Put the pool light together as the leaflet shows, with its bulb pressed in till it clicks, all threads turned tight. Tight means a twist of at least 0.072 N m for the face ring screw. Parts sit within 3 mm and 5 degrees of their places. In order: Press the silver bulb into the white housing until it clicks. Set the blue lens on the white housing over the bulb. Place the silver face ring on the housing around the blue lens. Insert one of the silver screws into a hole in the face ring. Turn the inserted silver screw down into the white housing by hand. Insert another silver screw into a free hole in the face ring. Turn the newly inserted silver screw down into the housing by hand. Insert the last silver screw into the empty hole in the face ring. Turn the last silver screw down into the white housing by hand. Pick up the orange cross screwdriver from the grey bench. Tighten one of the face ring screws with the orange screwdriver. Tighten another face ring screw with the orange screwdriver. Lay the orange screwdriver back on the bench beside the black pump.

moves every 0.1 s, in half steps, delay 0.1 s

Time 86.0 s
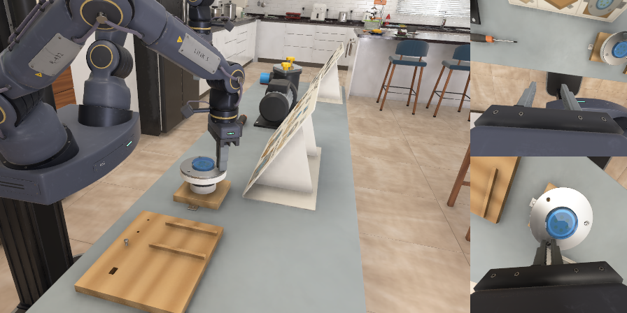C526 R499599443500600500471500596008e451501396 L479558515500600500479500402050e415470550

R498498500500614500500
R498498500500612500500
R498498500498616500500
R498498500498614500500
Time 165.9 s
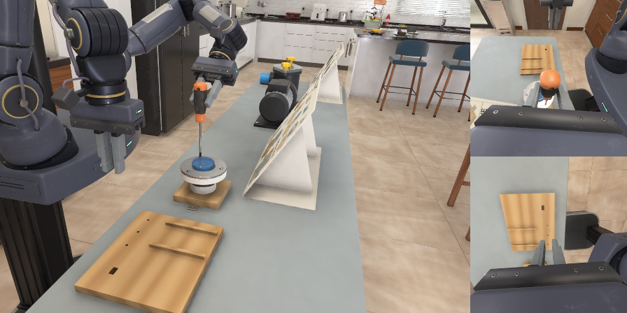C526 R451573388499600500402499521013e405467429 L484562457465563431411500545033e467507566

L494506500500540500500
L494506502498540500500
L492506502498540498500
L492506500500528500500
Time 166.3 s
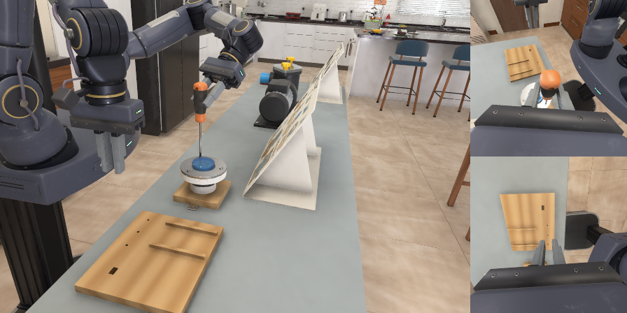C526 R451573388499600500402499521013e405467429 L484562457448563443426500567033e476514559

L494506500
hold
hold
L494494500
L494484500
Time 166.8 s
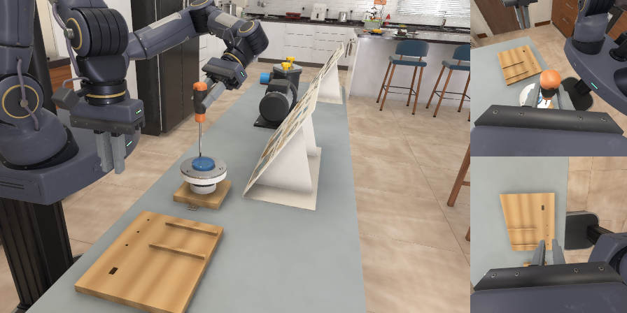C526 R451573388499600500402499521013e405467429 L483562457444563447431500573033e478516556

L494474500
L496464500
L496462500
hold
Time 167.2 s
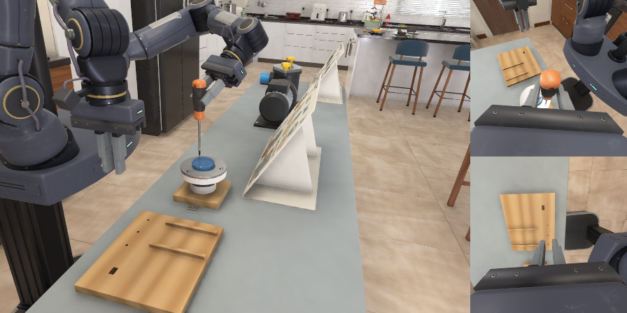C526 R452573387499600500402499521013e405467429 L483558457443563447432500573033e478514556

hold
hold
L504480516502488496500
L510464534508472492500
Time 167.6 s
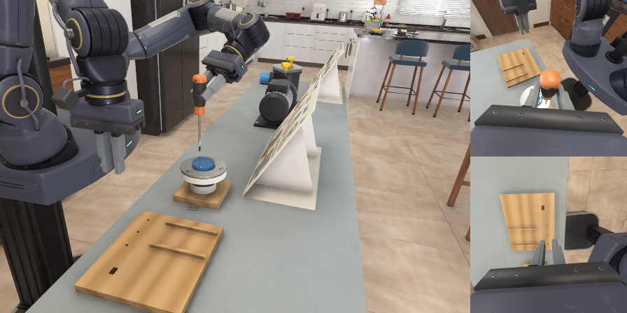C526 R451573388499600500402499521013e405467429 L483557457443563448432500573033e478514555

L520476558516452488500
L528498580522438486500
L530510592524430488500
L530512594526430490500e374418519
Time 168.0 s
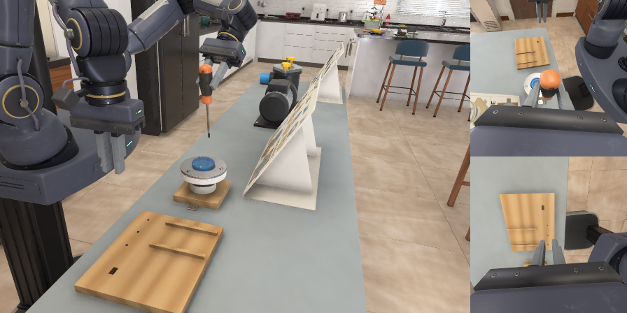C526 R451573388499600500402499521013e405467429 L488553469467573440412499547033e460499566

L530510596530428494500e380420491
L530510598532428498500
L528510598530430502500
L525508598528430506500
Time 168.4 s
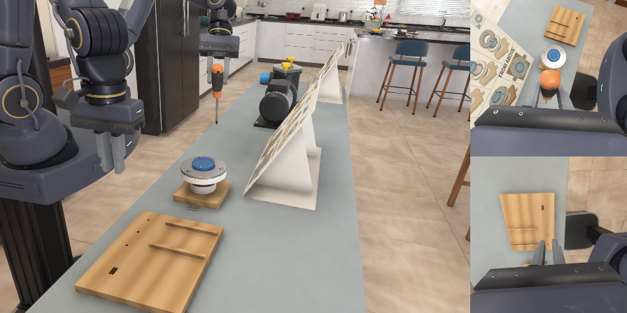C526 R451573388499600500402499521013e405467429 L495556490502586449400499495033e434482565

L523508600528430510500
L521508600526428512500
L518512596524430516500
L516518596522430520500
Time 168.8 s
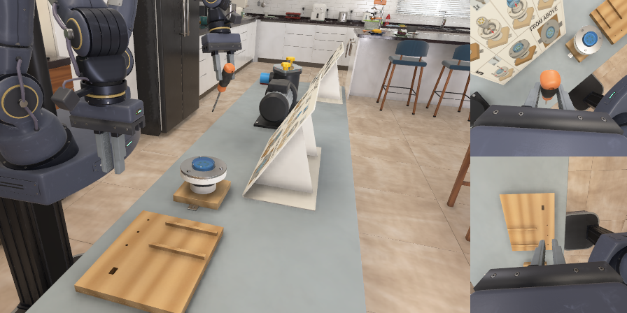C526 R451573387499600500402499521013e405467429 L499558508516594470413499450033e423474556

L514524594520430522500
L512530590518428524500
L510536584512428526500
L508544582508428528500e558538532
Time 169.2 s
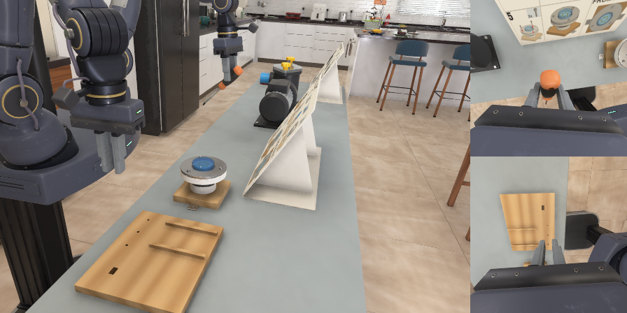C526 R451573388499600500402499521013e405467429 L504563532509599495457499410033e429477559

L508550578506428528500e560544534
L506552574502430528500e560548532
L506552570498430528500
L508554570494430528500
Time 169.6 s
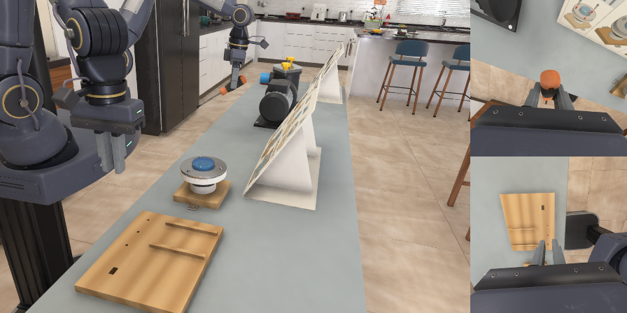C526 R451573388499600500402499521013e405467429 L506574549489599498510500401033e441486566

L510554568490430526500
L510554566486428524500
L512552564482428522500
L514552562480430518500e524578548
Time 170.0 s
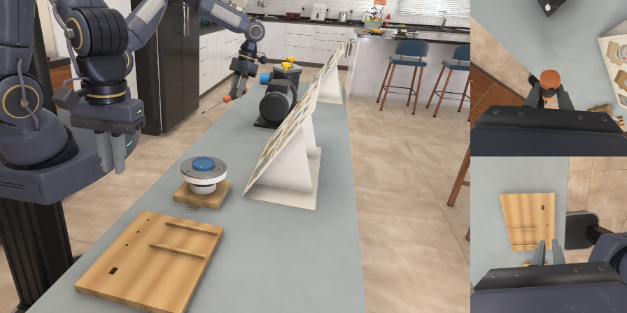C526 R452573388499600500402499521013e405467429 L508584562475595484555500416032e452498573

L516554564478430516500
L518556562478432512500
L514572550480446508500
L510584530486464504500
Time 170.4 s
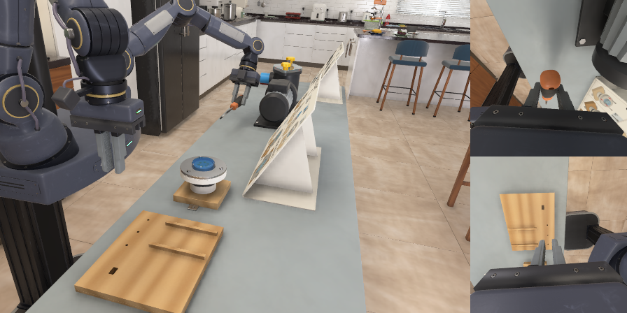C526 R451573388499600500402499521013e405467429 L512598578480586453592500462032e456516583

L504578512494482500500
L500564504
L498542498
L498526498
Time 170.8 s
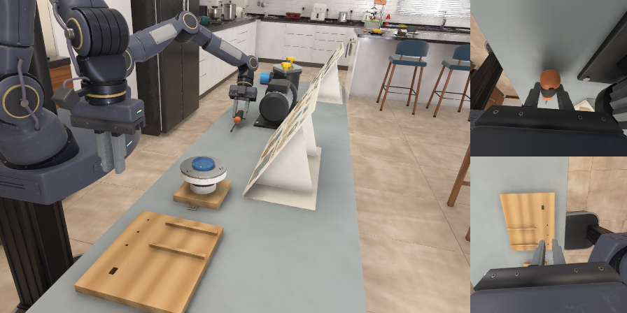C526 R451573388499600500402499521013e405467429 L514615583487582444598500478032e458529587

L498510498
L498502498500500500500
hold
hold
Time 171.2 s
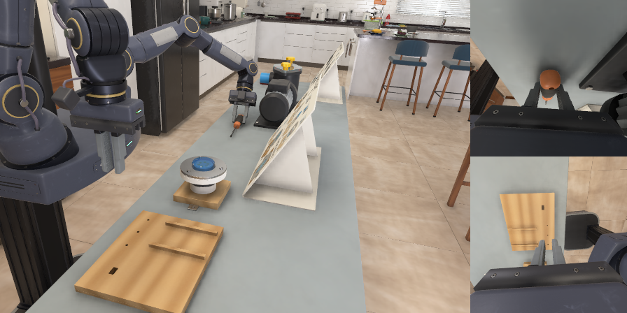C526 R451573388499600500402499521013e405467429 L514619583487582444598500478032e459532587

L498500498500500500523
hold
hold
hold
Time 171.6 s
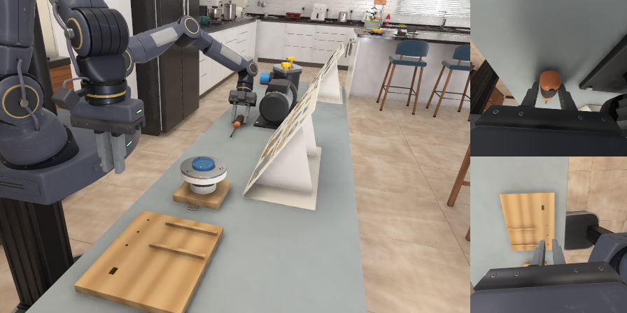C526 R451573388499600500402499521013e405467429 L514619583487582444598500478047e459532587

hold
hold
L500482498
L500460498
L498438500
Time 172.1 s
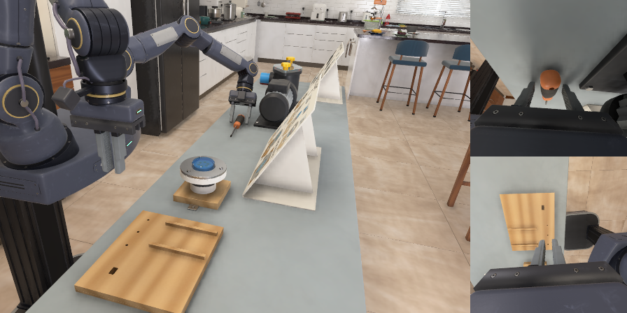C526 R451573388499600500402499521013e405467429 L514618582487582444598500478055e459532587

L494430502502500500500e482458498
L488430506506502498500
L476436516510506498500
L462442526514510496500
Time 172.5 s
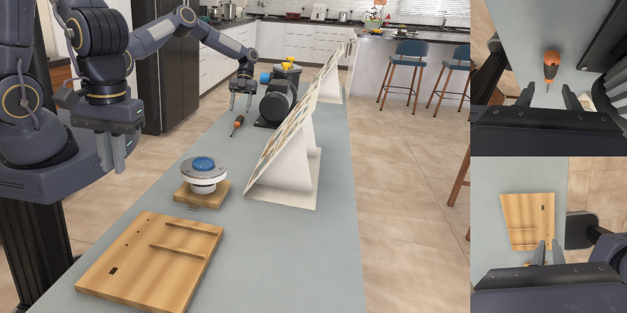C526 R451573388499600500402499521013e405467429 L513606583487583445597500478055e455522587

L450448536520514494500
L442448544524516492500
L440446546526518492500
L438444548526518490500
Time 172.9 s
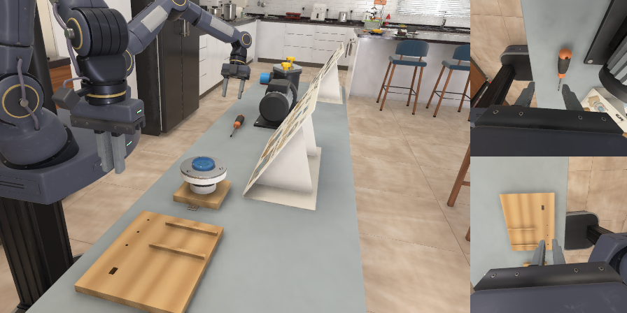C526 R451573388499600500402499521013e405467429 L503593591487590459595500468055e446507584

L438446548526518490500
L444452542522516492500
L456460534518514492500
L472476520512508494500
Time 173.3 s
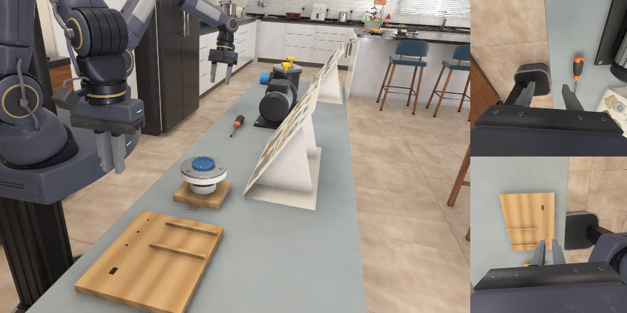C526 R451573388499600500402499521013e405467429 L491582601490597479590500456055e435492578

L486488508
hold
hold
hold
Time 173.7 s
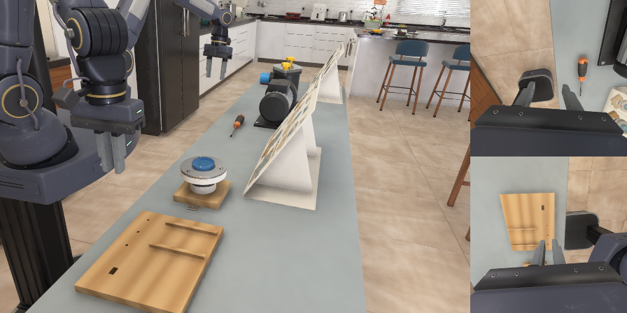C526 R451573388499600500402499521013e405467429 L487579604492598484588500453055e432489575

hold
L498496498
hold
hold
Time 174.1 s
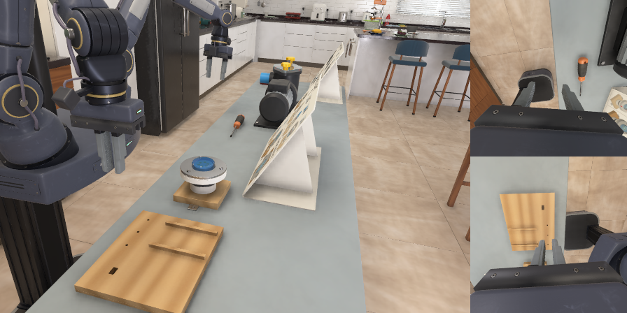C526 R451573388499600500402499521013e405467429 L487579604491598484588500453055e432489575

hold
hold
hold
hold
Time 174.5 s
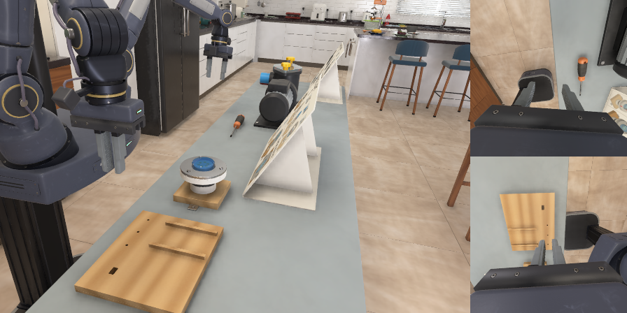C526 R451573388499600500402499521013e405467429 L487578604491598484588500453055e432489575

done
